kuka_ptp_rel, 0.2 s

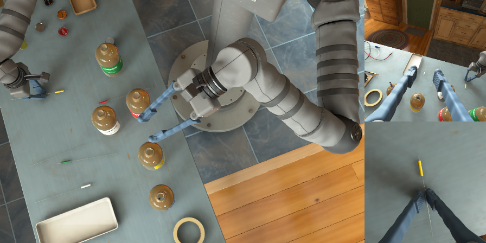R joints 68 45 -75 60 -129 101 -149, 611 -412 13, -7 8 -99, 75 66 0, 3. L joints 74 36 -49 126 82 -100 -104, 572 55 411, 75 -43 -50, -50 -87 0, 36. Camera 695 220 1238, -20 -13 -97, -52 85 -1

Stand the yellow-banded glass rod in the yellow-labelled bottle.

R: PTP_REL {A1 0.82, A2 0.41, A3 0.27, A4 0.67, A5 0.99, A6 1.34, A7 -0.23}
L: PTP_REL {A1 0.01, A2 0.06, A3 0.03, A4 0.09, A5 0.04, A6 -0.02, A7 0.06}
